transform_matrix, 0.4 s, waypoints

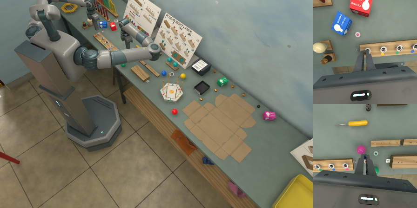R 510 -207 89, 0 0 -100, -51 -86 0, 8. L 600 202 87, 0 0 -100, -29 -96 0, 8. Base. Camera -550 -1046 1364, 46 24 -85, 48 -88 1
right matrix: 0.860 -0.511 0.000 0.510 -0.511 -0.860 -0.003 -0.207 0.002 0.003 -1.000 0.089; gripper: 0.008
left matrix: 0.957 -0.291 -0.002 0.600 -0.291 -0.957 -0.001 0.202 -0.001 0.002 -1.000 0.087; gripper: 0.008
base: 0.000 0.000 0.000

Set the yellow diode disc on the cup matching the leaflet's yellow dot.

right matrix: 0.899 -0.437 0.002 0.514 -0.437 -0.899 0.003 -0.064 0.001 -0.004 -1.000 0.081; gripper: 0.000
left gripper: 0.000
